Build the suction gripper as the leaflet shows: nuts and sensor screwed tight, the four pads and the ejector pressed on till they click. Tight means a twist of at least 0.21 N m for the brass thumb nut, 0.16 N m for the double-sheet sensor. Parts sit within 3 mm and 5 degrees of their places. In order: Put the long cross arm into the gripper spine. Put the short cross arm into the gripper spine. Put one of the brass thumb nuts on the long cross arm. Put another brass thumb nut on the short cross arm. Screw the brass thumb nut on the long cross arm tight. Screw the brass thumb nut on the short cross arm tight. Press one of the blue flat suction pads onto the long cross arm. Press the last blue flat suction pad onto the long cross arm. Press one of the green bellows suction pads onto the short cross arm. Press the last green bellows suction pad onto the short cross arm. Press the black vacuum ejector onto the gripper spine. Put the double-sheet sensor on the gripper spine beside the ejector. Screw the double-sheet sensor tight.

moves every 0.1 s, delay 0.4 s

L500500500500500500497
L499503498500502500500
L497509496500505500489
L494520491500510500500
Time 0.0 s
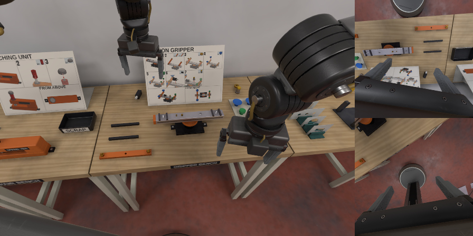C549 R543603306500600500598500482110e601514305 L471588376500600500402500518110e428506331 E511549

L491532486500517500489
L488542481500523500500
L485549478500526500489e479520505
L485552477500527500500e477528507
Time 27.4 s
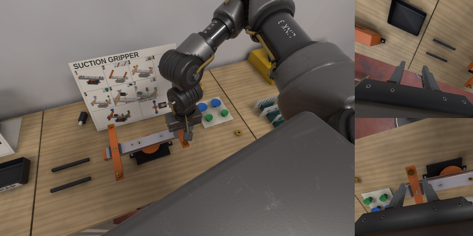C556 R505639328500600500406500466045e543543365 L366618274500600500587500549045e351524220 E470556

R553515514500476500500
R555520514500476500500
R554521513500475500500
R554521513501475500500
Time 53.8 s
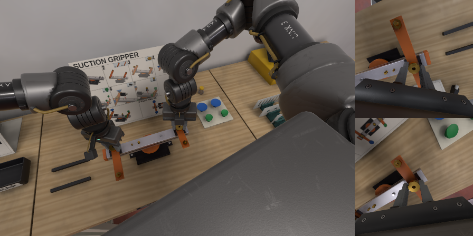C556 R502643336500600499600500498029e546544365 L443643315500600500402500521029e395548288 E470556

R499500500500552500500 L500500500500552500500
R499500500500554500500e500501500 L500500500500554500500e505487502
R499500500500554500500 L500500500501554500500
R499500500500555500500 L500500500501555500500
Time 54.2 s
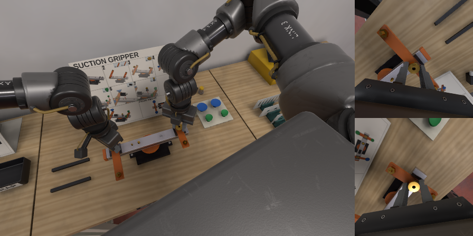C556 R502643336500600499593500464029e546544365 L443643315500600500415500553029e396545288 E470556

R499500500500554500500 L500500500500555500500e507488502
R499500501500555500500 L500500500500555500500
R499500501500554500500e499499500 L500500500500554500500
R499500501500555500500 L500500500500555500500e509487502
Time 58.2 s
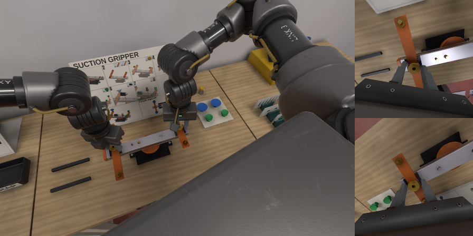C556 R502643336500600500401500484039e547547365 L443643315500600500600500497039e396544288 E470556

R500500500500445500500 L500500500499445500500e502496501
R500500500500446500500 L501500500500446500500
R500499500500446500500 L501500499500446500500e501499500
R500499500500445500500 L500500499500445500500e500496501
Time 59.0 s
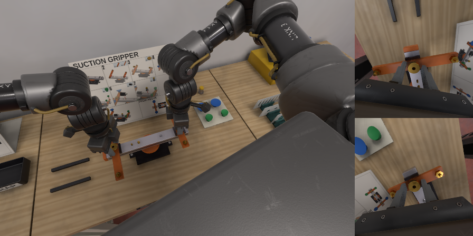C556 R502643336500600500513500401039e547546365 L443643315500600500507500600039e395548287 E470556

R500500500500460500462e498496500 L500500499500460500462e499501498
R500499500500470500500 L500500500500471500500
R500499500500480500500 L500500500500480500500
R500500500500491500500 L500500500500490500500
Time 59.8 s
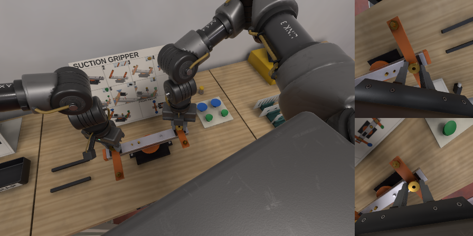C556 R502643336500600499600500495029e546544365 L443643315500600500403500524029e395550288 E470556

R500500500500508500500 L500500500500509500500
R500500500500518500500 L500500500500519500500
R500500500500530500500 L500500500500530500500e502493501
R500500500500540500500 L500500500500539500500
R500500500500547500500 L500500500500547500500e505488502
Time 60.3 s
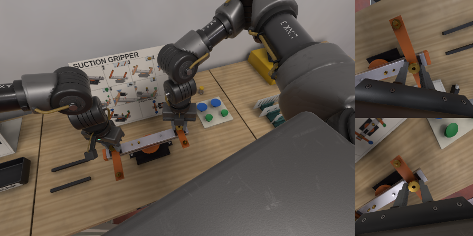C556 R502643336500600499600500497029e546544365 L443643315500600500402500522029e394550287 E470556

R500500500500552500500 L500500500500552500500
R500500500500554500500e500499500 L500500500500554500500
R499500500500555500500 L500500500500554500500
R499500501500555500500 L500500500500555500500
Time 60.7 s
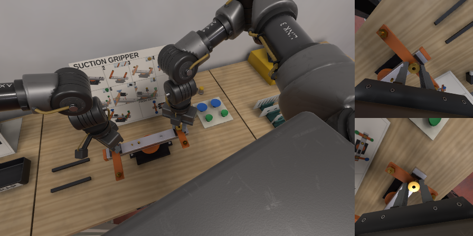C556 R502644336500600499593500464029e546545365 L443643315500600500416500554029e395548288 E470556

R499500501500555500500 L500500500500555500500e506487502
R499500501500554500500 L500500500500554500500
R499500501500554500500 L500500500500555500500
R500500501500554500500e500500500 L500500500500554500500e508487502
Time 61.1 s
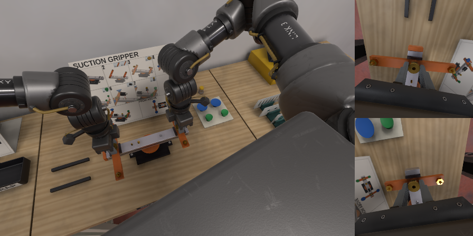C556 R502643336500600500532500405029e546545365 L443643315500600500487500599029e397542289 E470556

R500500501500555500500 L500500500500554500500
R500500501500555500500 L500500500500555500500
R500500501500555500500 L500500500500555500500
R500500501500555500500e500501500 L500500500500555500500e510488502
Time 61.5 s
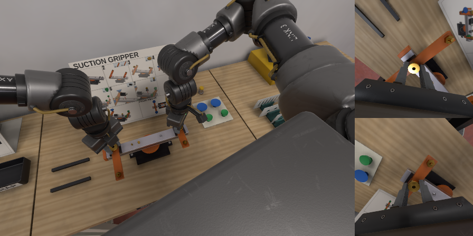C556 R502643336500600500453500412029e547547366 L443643315500600500564500577029e400538289 E470556

R500500501500554500500 L500500500500554500500e505495501
R500500501500554500500 L500500500500554500500
R500500501500555500500 L500500500500554500500e496503499
R500500501500554500500 L500500500500554500500
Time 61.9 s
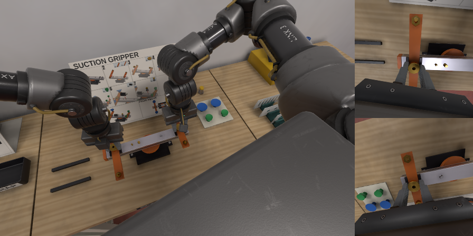C556 R502643336500600500403500475029e547548366 L443643315500600500600500506029e403533290 E470556

R500500501500555500500e500500500 L500500500500555500500e499501500
R500500501500554500500 L500500500500554500500
R500500501500554500500 L500500500500554500500e500499500
R500500501500554500500 L500500500500554500500e496504499
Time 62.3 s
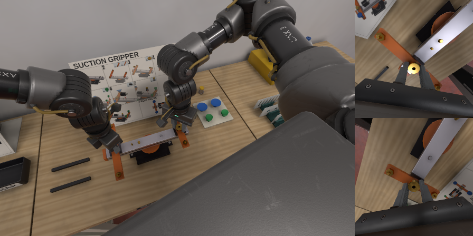C556 R502643336500600500410500544029e547548366 L443643315500600500579500439029e405531290 E470556

R500500501500554500500 L500500500500554500500
R500500501500548500500 L500500500500548500500
R500500501500541500500 L500500500500540500500
R500500501500530500500e500500500 L500500500500530500500
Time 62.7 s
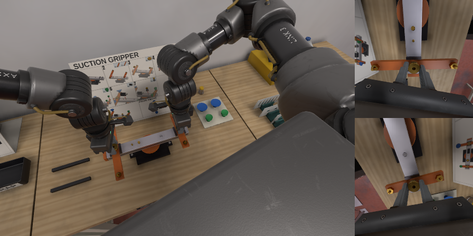C556 R502644336500600500481500598029e547549366 L442643315500600500499500400029e405531291 E470556

R500500500500518500510 L500500500500518500510
R500500500500501500500 L500500500500501500500
R500500500500485500500 L500500500500485500500
R500500500500471500500 L500500500500471500500
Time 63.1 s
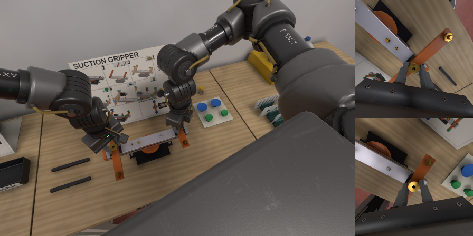C556 R501643336500600500551500586029e548551366 L442643315500600500434500425029e406530291 E470556

R500500500500461500500e498496500 L500500500500461500500e494506499
R500500500500453500500 L500500499500453500500
R500500500500447500500 L500500500500447500500
R500500500501445500500 L500500500500445500500
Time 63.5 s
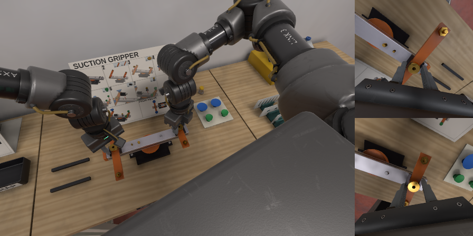C556 R502643336500600500555500584039e548550365 L443643315500600500430500428039e406530291 E470556

R500500500501446500500e497495500 L500500500500446500500
R500500499500446500500 L500500500500446500500
R500499499500446500500 L500500499500446500500e493509498
R500499500500445500500 L500500499500445500500
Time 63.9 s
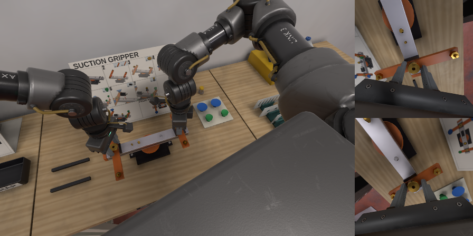C556 R502643336500600500490500599039e548550366 L443643315500600500491500400039e403534290 E470556

R500500500500446500500 L500500500500446500500
R500500500500446500500 L500500500500446500500
R500500500501445500500e498495500 L500500500500446500500
R500500500501445500500 L500500500500445501500
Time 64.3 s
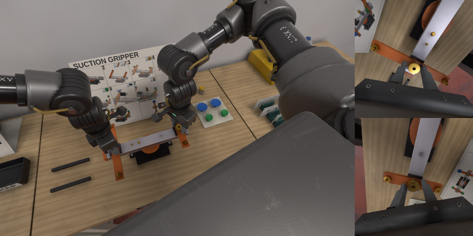C556 R502643336500600500420500561039e547548366 L443643315500600500567500425039e399538289 E470556

R500500500500445500500 L500500499500445501500e498508500
R500500499500445500500 L500500500500445500500
R500500500500446500500 L500500500500446500500
R500500500500446500500 L500501500500446500500
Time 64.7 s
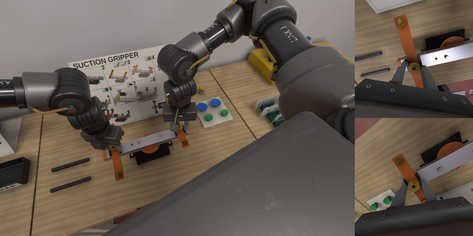C556 R502643336500600500400500494039e547547365 L443643314500600500599500487039e396544288 E470556

R500499500500445500500 L500500500500445500500e500500500
R500500500500445500500e499496500 L500500500500445500500e500495501
R500500499500445500500 L501499500500446500500e500498501
R500499500500446500500 L501499500500445500500e501497501
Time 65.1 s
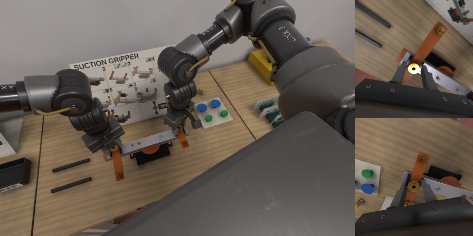C556 R502645336500600500437500422039e547548366 L442645315500600500577500564039e395550288 E470556

R500500500500446500500 L500500499499446500500
R500500500500445500500 L500500499499445500500e499505500
R500500500500446500500 L500501500500446500500e500498501
R500500500500452500500 L500500500500452500500
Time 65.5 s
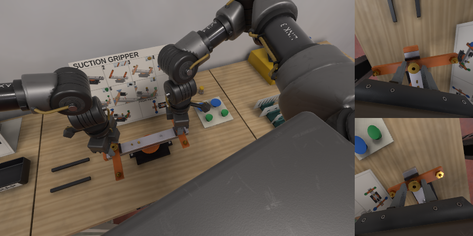C556 R501643336500600500524500403039e546545365 L443643315500600500496500600039e395549287 E470556

R500499500500460500462 L500499500500460500462
R501500499500470500500 L500500499500470500500e498505500
R500500500500481500500 L500500500500481500500
R500500500500491500500 L500500500500491500500
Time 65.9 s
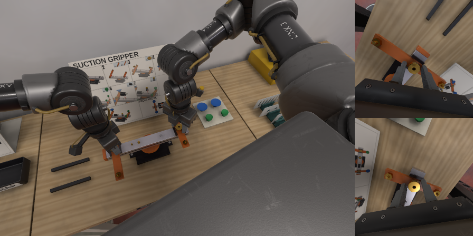C556 R502643336500600500587500451039e546545365 L443643315500600500424500565039e395549288 E470556

R500500500500497500500
hold
hold
hold
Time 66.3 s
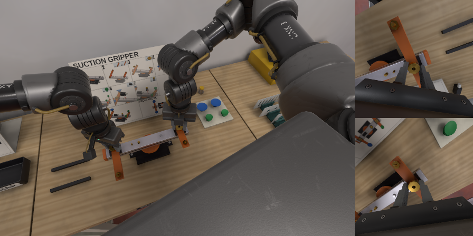C556 R502643336500600500600500493029e546544365 L443643315500600500404500526029e395550287 E470556

hold
R500500500500509500500e499497500 L500500500500508500500
R500500500500519500500 L500500500500518500500
R500500500500530500500 L500500500500530500500
R500500500500539500500 L500500500500539500500
R500500500500546500500 L500500500500547500500e503488502
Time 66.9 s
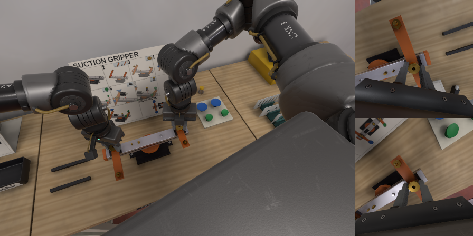C556 R502643336500600500600500498029e546544365 L443643315500600500402500522029e395550287 E470556

R500500500500551500500 L500500500500552500500
R499500500500554500500e500502500 L500500500500554500500
R499500500500555500500 L500500500500554500500
R499500500500555500500 L500500500500554500500e506487502
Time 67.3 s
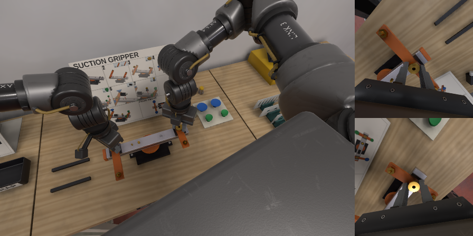C556 R502643336500600500590500457029e546545365 L443643315500600500420500560029e395549288 E470556

R499500500500555500500 L500500500500555500500
R499500501500554501500e501500500 L500500500500554500500
R499500501500554501500 L500500500500554500500
R499500501500555500500 L500500500500555500500
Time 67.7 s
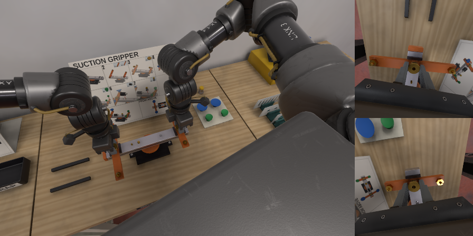C556 R502643336500600500542500409029e546546365 L442643315500600500476500597029e397544288 E470556

R499500501500554500500 L500500500500554500500e508487502
R499500501500555500500 L500500500500555500500
R499500501500554500500e500501500 L500500500500554500500
R500500501500554500500 L500500500500554500500
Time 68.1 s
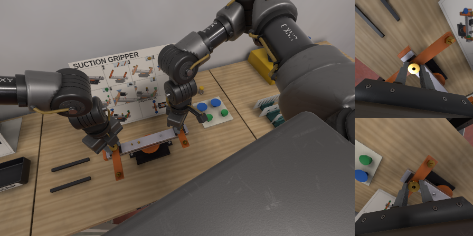C556 R502643336500600500462500407029e547547366 L443643315500600500555500584029e399539289 E470556

R500500501500554500500 L500500500500554500500
R500500501500554500500e501500500 L500500500500554500500e502497500
R500500501500555500500 L500500500500555500500e501500500
R500500501500555500500 L500500500500555500500e497502499
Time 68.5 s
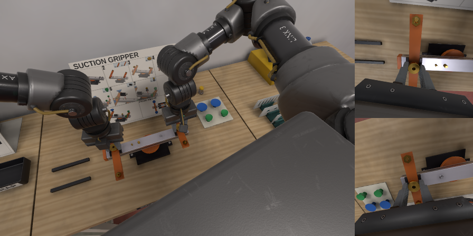C556 R502644336500600500406500465029e547548366 L442644315500600500599500517029e402534290 E470556

R500500501500554500500 L500500500500554500500
R500500501500554500500 L500500500500554500500e499501500
R500500501500554500500 L500500500500554500500
R500500501500554500500 L500500500500554500500e500500500
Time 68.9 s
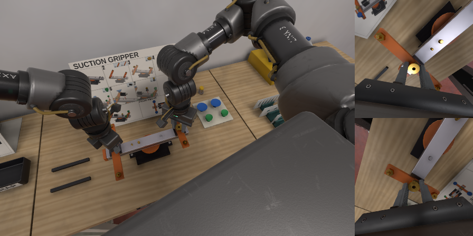C556 R502644336500600500415500553029e547548366 L443644315500600500573500432029e404532290 E470556

R501500501500554500500 L500500500500553500500e500501500
R501500501500549500500 L500500500500549500500
R501500500500541500500e500499500 L500500500500541500500
R500500500500530500500 L500500500500530500500
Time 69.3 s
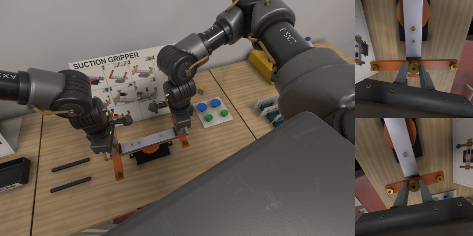C556 R502644336500600500480500598029e548550366 L443644315500600500500500400029e405532291 E470556

R500500500500518500510 L500500500500518500510
R500500500500501500500 L500500500500501500500
R500500500500485500500 L500500500500485500500
R500500500500471500500 L500500500500471500500
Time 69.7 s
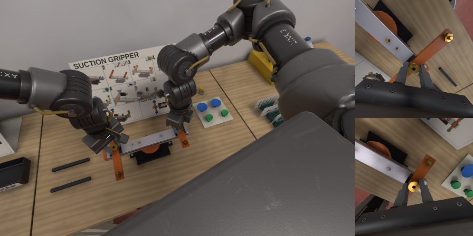C556 R502644336500600500550500587029e548551366 L443644315500600500434500425029e406530291 E470556

R500500500500461500500 L500500500500461500500
R500500500500453500500e498497500 L499500500500453500500
R500500500500448500500 L500500500500448500500
R500500500500446500500 L500500500500446500500
